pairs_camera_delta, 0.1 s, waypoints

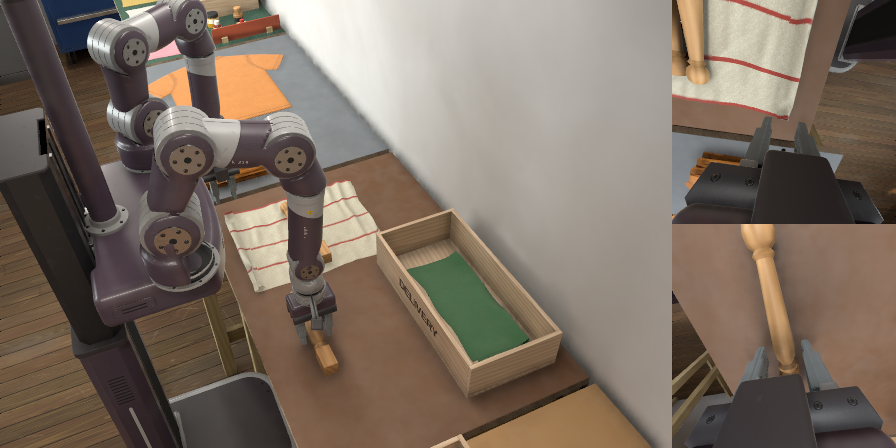R -46 237 1381, 6 74 66, 93 -29 24, 48. L -294 -76 1678, 6 75 66, -93 29 -24, 35. Base. Camera 1923, -6 -75 -66

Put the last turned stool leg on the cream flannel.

R: position x=+1 y=+10 z=+9 rotation rx=+0.1 ry=+0.1 rz=+0.0 | L: position x=+0 y=+0 z=+0 rotation rx=+0.2 ry=-0.1 rz=+0.0 | base forward=+0 left=+0 turn_left=+0.0
